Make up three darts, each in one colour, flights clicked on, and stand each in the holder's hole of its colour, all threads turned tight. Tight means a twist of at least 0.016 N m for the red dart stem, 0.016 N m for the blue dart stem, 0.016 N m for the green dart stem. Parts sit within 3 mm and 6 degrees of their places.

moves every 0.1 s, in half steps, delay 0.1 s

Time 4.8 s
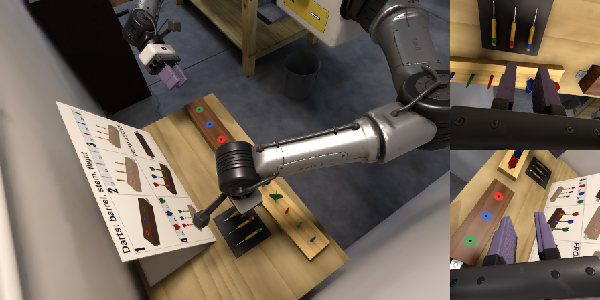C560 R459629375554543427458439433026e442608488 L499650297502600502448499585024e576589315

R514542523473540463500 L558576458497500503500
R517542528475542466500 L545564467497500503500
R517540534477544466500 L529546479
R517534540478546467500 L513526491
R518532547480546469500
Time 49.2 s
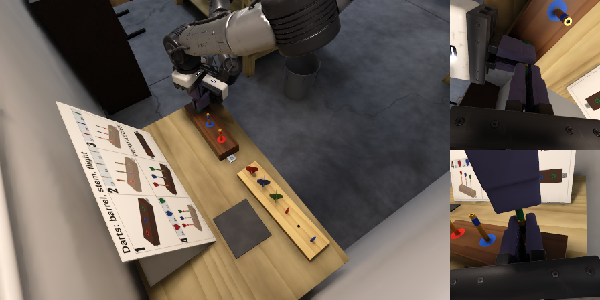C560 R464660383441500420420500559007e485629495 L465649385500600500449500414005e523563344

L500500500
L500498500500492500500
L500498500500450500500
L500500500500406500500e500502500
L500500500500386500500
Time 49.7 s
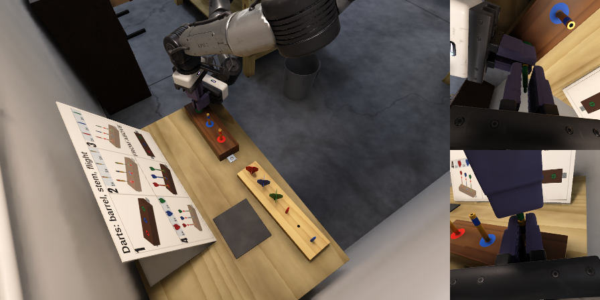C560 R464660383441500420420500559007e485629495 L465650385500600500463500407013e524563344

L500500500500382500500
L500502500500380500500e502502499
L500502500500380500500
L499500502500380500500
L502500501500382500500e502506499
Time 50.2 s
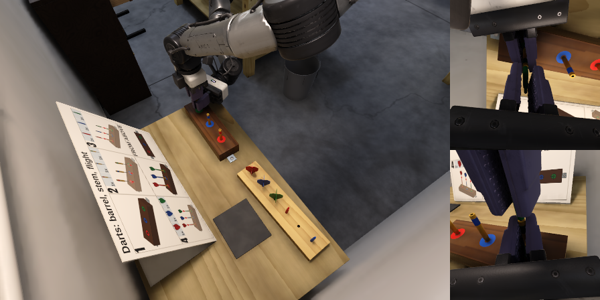C560 R464660383441500420420500559007e485629495 L465650385500600500566500425013e524564344

L500500500500382500500
L498500499500380500500e500502500
L500500500500380500500
L500498500500382500500
L500500500500382500500e505506497
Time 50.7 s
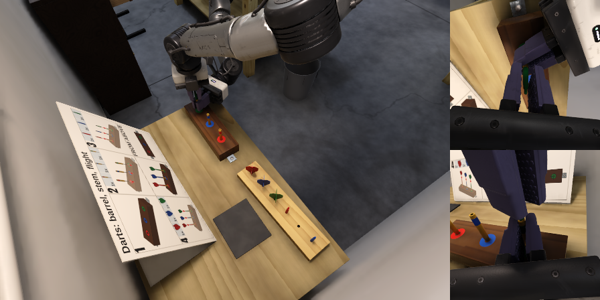C560 R464660383441500420420500559007e485629495 L465650385500600500596500527013e525566343

L500502500500380500500
L500500500500380500500
L502500499500380500500e505508497
L500500500500382500500
L500500500502382501500e502508499
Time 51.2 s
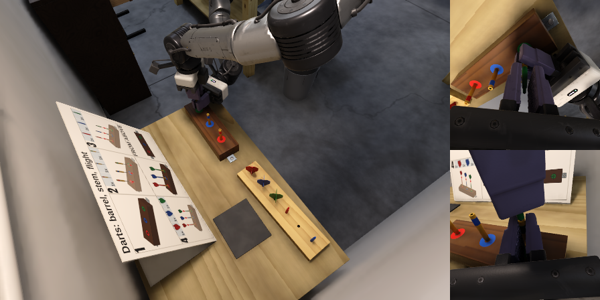C560 R464660383441500420420500559007e485629495 L466650385500600499518501598013e526568343

L500500500502380501500
L500500500500380500500
L500502500500382500500e504510499
L500500500500382500500
L500500500500380500500
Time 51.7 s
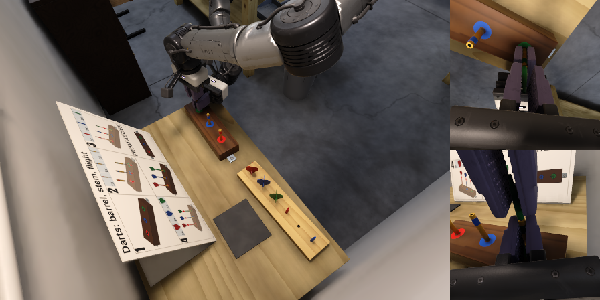C560 R464660383441500420420500559007e485629495 L465650385500600500419500559013e527571342

L500500500500380500500e504512499
L500500500500382500500
L500500500500390500487e504510499
L500502500500430500500
hold
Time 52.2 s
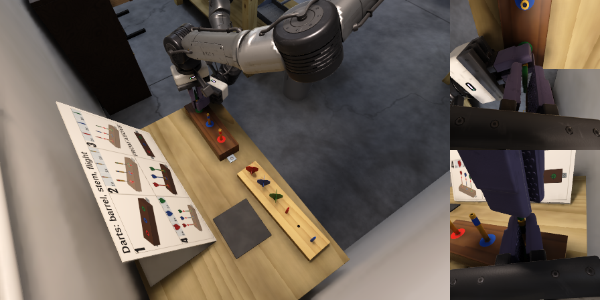C560 R464660383441500420420500559007e485629495 L466650385500600500411500455013e529575342

L500500500
hold
L500498500500500500500
hold
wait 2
L500500500500550500500
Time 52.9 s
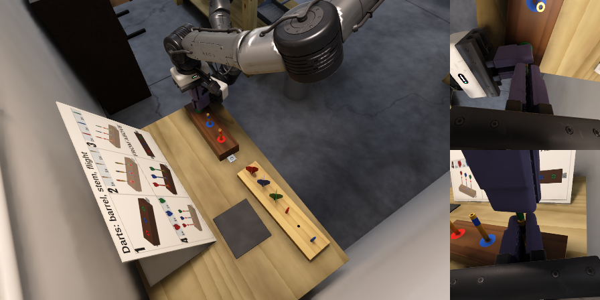C560 R464659383441500420420500559007e485629495 L466650385500600500416500446005e529575342

L500500500500600500500e496488501
L500500500500618500500
L500500500500618500500e494482500
L500500500500618500500
L500500500500620500500
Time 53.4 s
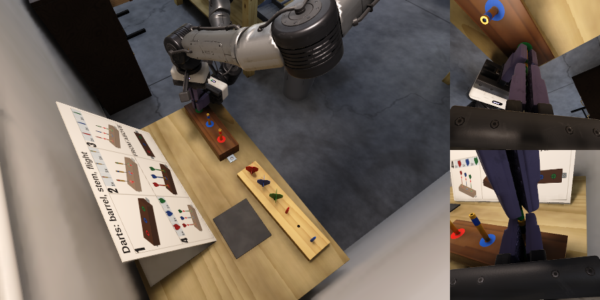C560 R464660383441500420420500559007e485629495 L466650385500600500406500534004e528572342

L500500500500620500500e493486502
L498500499500618500500
L498500499500618500500
L500500500500620500500e493488504
L500500500500620500500
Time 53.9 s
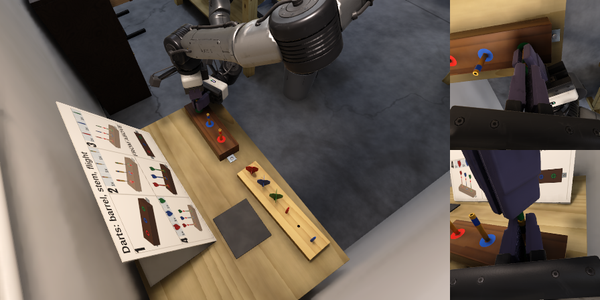C560 R464660383441500420420500559007e485629495 L466650385500600500490500599005e527570342

L499500502500618500500
L500500500500618500500e493490504
L500500500500620500500
L500500500500618500500
L499500502500618500500e495492503
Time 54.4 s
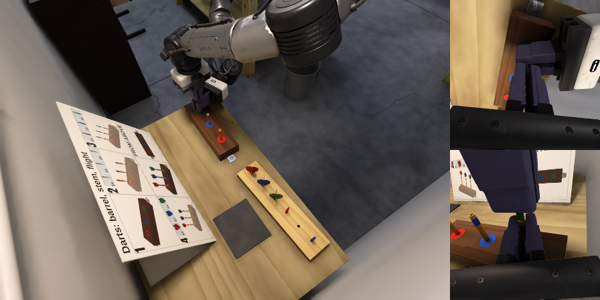C560 R464660383441500420420500559007e485629495 L466650385500600500585500552005e525567343

L499500502500620500500
L499500502500620500500
L500500500500620500500e498488501
L500500500500620500500
L500500500500620500500
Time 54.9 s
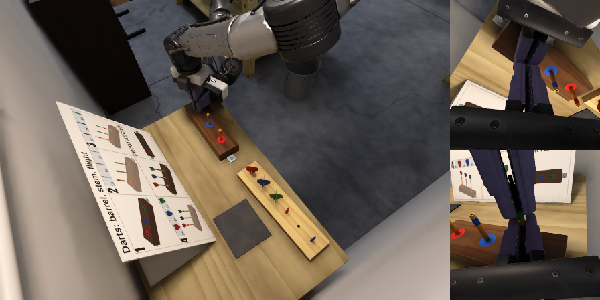C560 R464659383441500420420500559007e485629495 L466650385500600500584500446005e524565344

L500500500500618500500e498494501
L500500500500618500500
L500500500500618500500
L500500500500620500500e498492501
L500500500500610500510
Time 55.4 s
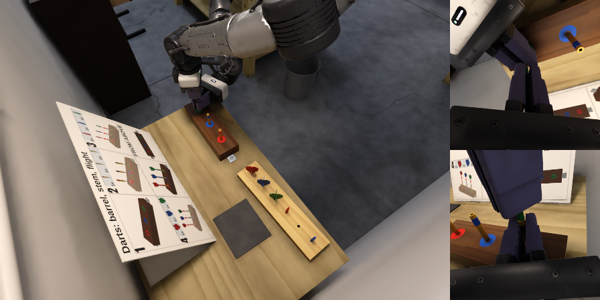C560 R464660383441500420420500559007e485629495 L466650385500600500488500401005e524564344

L500498500500570500508
hold
hold
L498500499500492500500
L500500500500450500500
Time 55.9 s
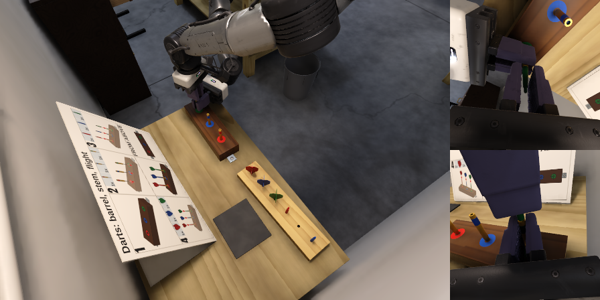C560 R464660383441500420420500559007e485629495 L466650385500600500449500414013e523563344

L500500500500404500500e500500500
L500500500500384500500
L500500500500382500500
L500502500500382500500e502504499
L500502500500382500500
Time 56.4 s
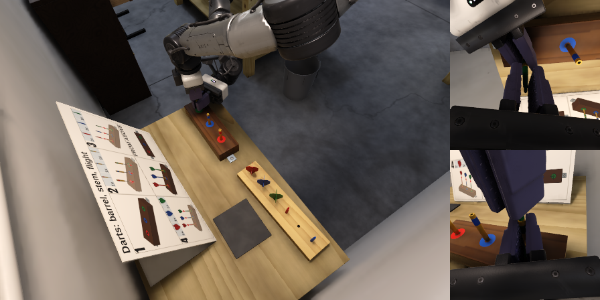C560 R464660383441500420420500559007e485629495 L466650385500600500537500407013e524564344

L500500500500380500500
L500500500500380500500e502504499
L500500500500382500500
L500500500500382500500e502506499
L502500501500380500500
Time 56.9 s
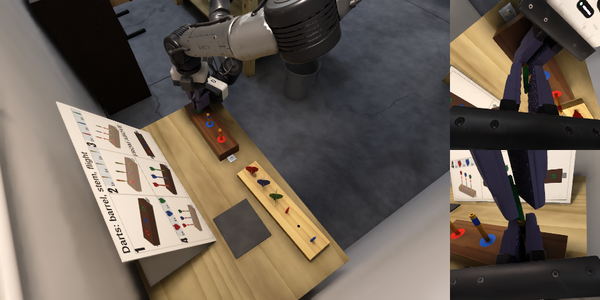C560 R464660383441500420420500559007e485629495 L465650385500600500600500493013e524565343

L500498500500380500500e500504500
L500500500500380500500
L500500500500380500500
L500502500500382500500e502510501
L498500499500382500500
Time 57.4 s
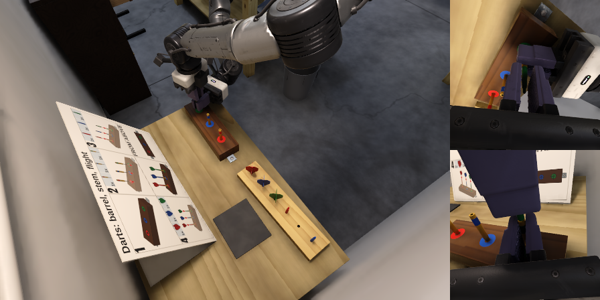C560 R464660383441500420420500559007e485629495 L466650385500600500549500587013e526568343

L498500499500382500500e502504499
L502500501500380500500
L500500500500380500500
L500500500500380500500e504512499
L500500500500380500500
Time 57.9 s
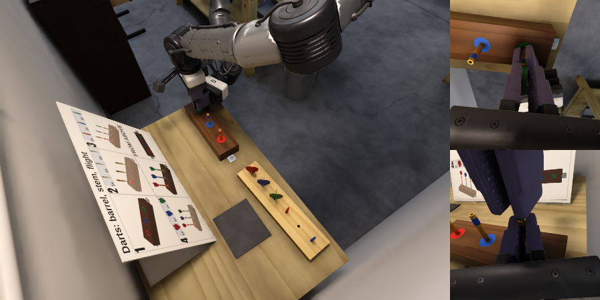C560 R464660383441500420420500559007e485629495 L465650385500600500453500588013e527570343

L500500500500382500500e504510499
L502502501500382500500
L500500500499380502500e504512499
L500500500499380502500
L500500500500390500487e504510499
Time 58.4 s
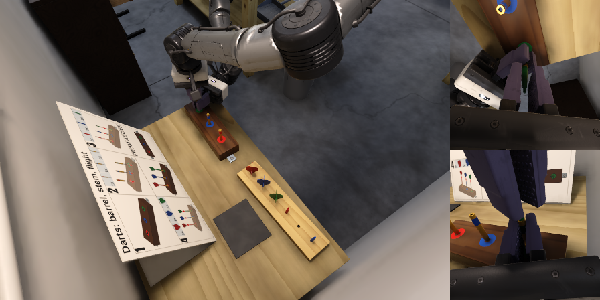C560 R464660383441500420420500559007e485629495 L465650385500600499401500485013e528573342

L500500500500432500500
L498498499500476500500
L500500500
hold
hold
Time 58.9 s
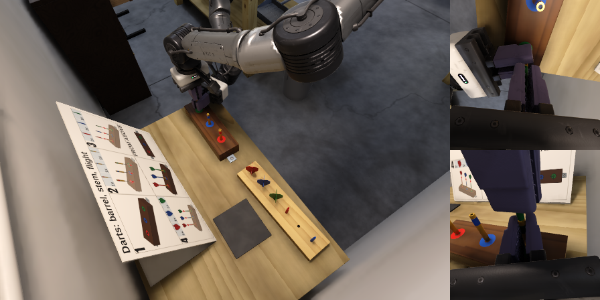C560 R464660383441500420420500559007e485629495 L465650385500600500416500446006e529575342

hold
hold
L500500500500550500500
L500500500500598500500
L500500500500616500500e494484500
L500500500500618500500
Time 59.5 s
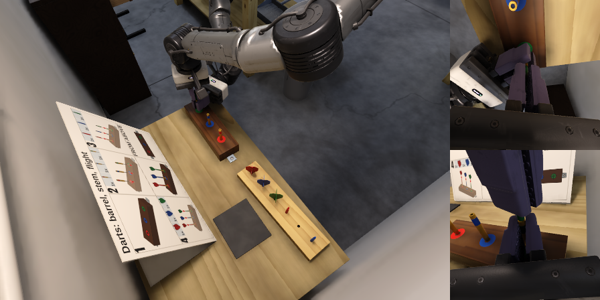C560 R464660383441500420420500559007e485629495 L466650385500600500402500479005e528574342

L500500500500620500500e493486502
L500500500500620500500
L498500499500620500500e493486502
L498500499500618500500
L498500499500618500500
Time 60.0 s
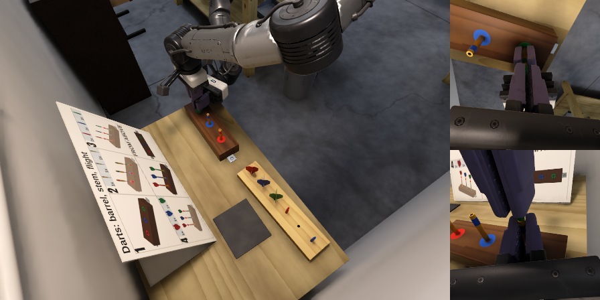C560 R464660383441500420420500559007e485629495 L466650385500600500448500585005e527570342

L498500499500620500500e495488503
L498500499500620500500
L499500502500620500500e495488503
L499500502499618502500
L499500502500618500500
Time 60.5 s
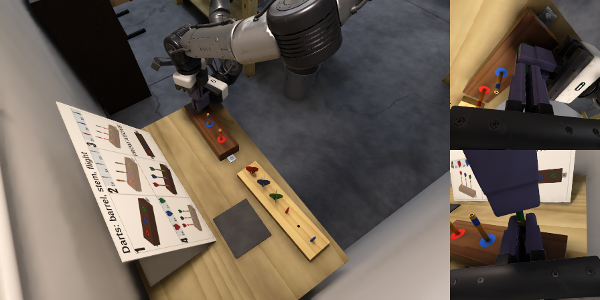C560 R464660383441500420420500559007e485629495 L466650385500600500544500590005e526568343

L498500501500620500500e495488503
L499500502500620500500
L499500502500618500500
L499500502500618500500e498490501
L499500502500620500500
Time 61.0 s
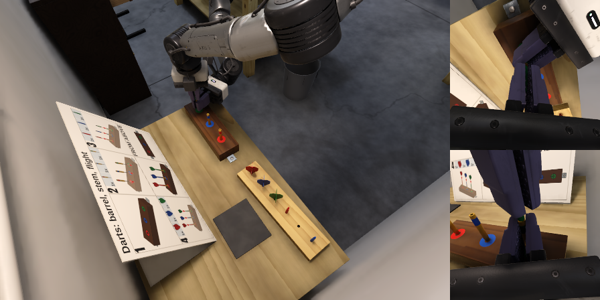C560 R464660383441500420420500559007e485629495 L466650385500600500600500499005e525566343

L499500502500620500500
L499500502500618500500e500494500
L500500500500618500500
L500500500500620500500e498490501
L500502500500620500500
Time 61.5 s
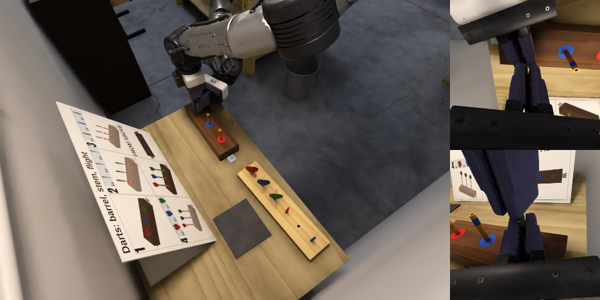C560 R464660383441499420420500559007e485629495 L465650385500600500532500405005e524564344

L500500500500620500500
L500500500500610500510e498494501
L500500500500568500508
L500500500500524500500
hold
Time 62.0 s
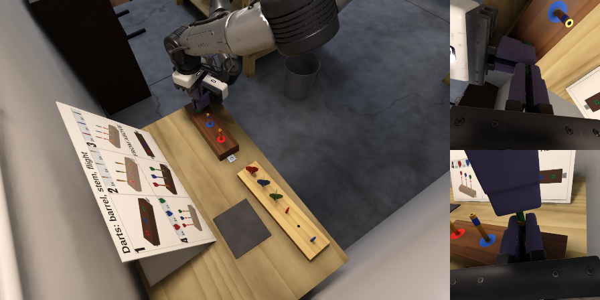C560 R464660383441500420420500559007e485629495 L465650385500600499450499413005e523563344

hold
L500500500500500500500
L500500500500492500500
L500500500500450500500
L501500498500406500500e500504500
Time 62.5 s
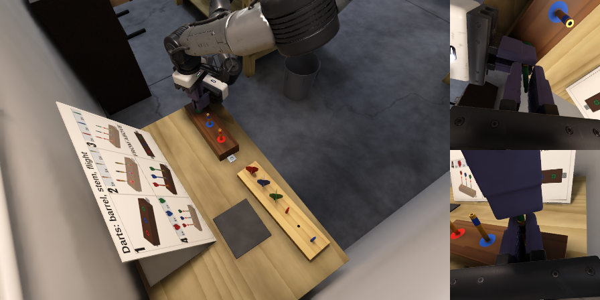C560 R464660383441500420420500559007e485629495 L465650385500600500455500411013e523563344

L501500498500386500500
L498500499500380500500e502504499
L500500500500380500500
L500500500500380500500e502504499
L500502500500382500500
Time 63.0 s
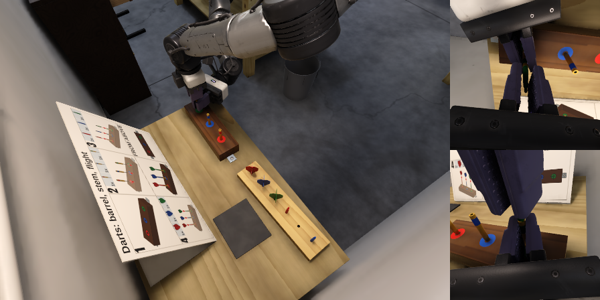C560 R464660383441500420420500559007e485629495 L466650385500600500557500418013e524564344

L499500502500382500500e502504499
L500500500500380500500
L500500500500380500500e502504499
L500500500500382500500
L500500500500382500500
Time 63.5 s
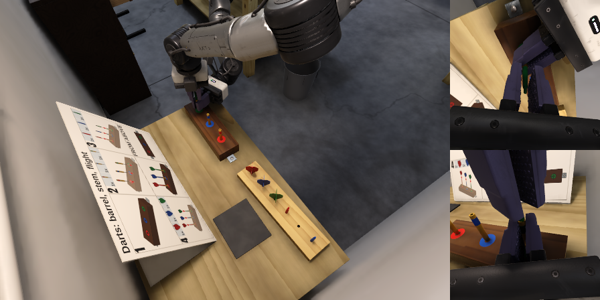C560 R464660383441500420420500559007e485629495 L466650385500600500600500505013e525566343

L500500500500380500500e502506499
L500500500500380500500
L500500500500382500500
L502502501500380500500e502508499
L500500500500380500500
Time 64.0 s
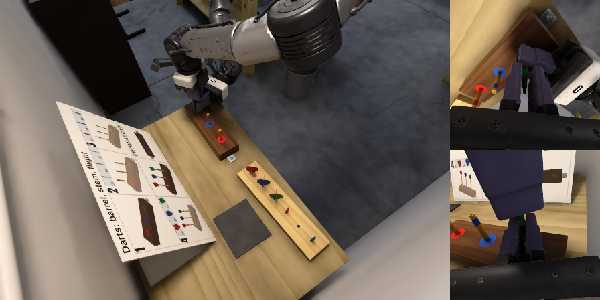C560 R464660383441500420420500559007e485629495 L466650385500600500529500596013e526568343

L500498500500382500500
L501500498500382500500e505506497
L500500500500380500500
L499500502500380500500
L500502500500382500500e504512499
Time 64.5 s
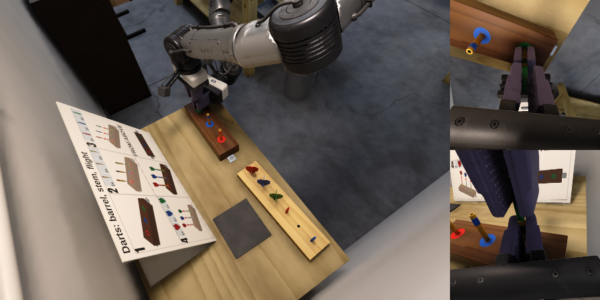C560 R464660383441500420420500559007e485629495 L466650385500600500426500568013e527570342

L500500500500382500500
L500500500500380500500e504510499
L500500500500380500500
L498500499499390502487
L500500500500432500500
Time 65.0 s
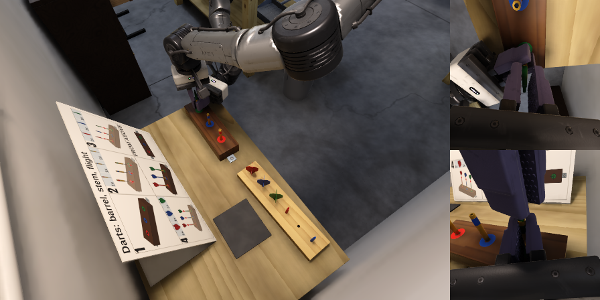C560 R464660383441500420420500559007e485629495 L465650385500600500407500464013e528574342

L502500501500476500500
hold
L500500500
L500500500500500500500
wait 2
L500500500500550500500e496484499
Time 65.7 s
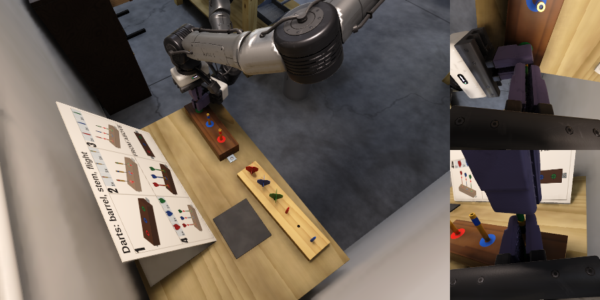C560 R464660383441500420420500559007e485629495 L466650385500600500416500445005e529576342

L500500500500600500500
L500500500500618500500
L500500500500618500500e493486502
L500500500500618500500
L498500499500620500500
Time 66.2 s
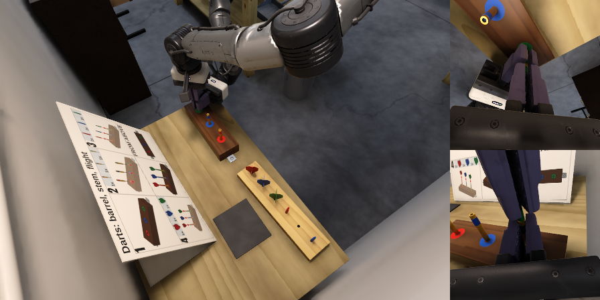C560 R464660383441500420420500559007e485629495 L466650385500600500406500534005e528572342

L498500499500620500500e493488502
L498500499500620500500
L498500499500618500500e493490504
L498500499500618500500
L498500499500620500500e495488503
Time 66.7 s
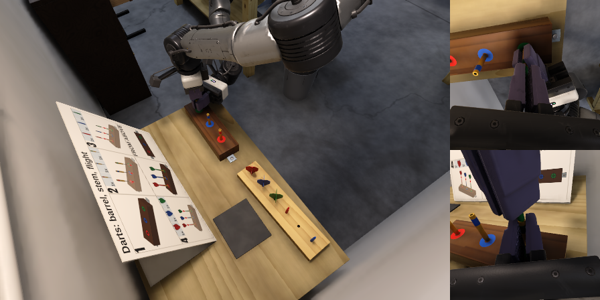C560 R464660383441500420420500559007e485629495 L466650385500600500490500599005e526569343

L500500500500620500500
L499500502500618500500e495490503
L499500502500618500500
L499500502500620500500e495490503
L499500502500620500500
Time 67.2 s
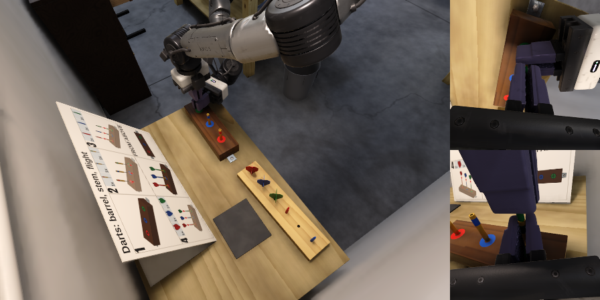C560 R464660383441500420420500559007e485629495 L466650385500600500579500562005e525567343

L499500502500618500500
L499500502500618500500e498492501
L499500502500620500500
L499500502500620500500e498490501
L500500500500620500500
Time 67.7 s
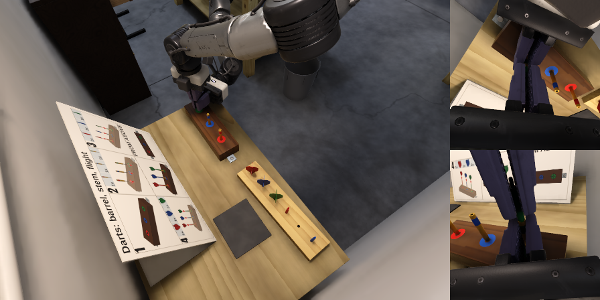C560 R464660383441499420420500559007e485629495 L466650385500600500590500456005e524565344

L500500500500618500500e498492501
L500500500500618500500
L500500500500620500500
L500500500500620500500e498494501
L500500500500610500510
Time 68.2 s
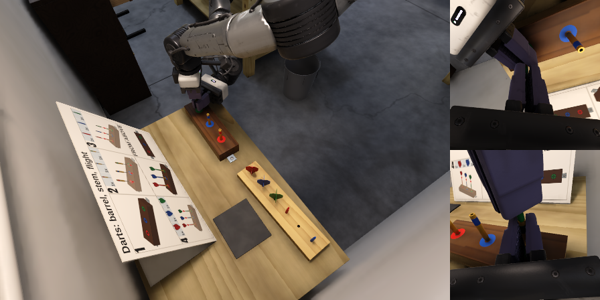C560 R464659383441500420420500559007e485629495 L465650385500600500499500400005e524564344

L500500500500570500508
hold
hold
hold
L500500500500500500500
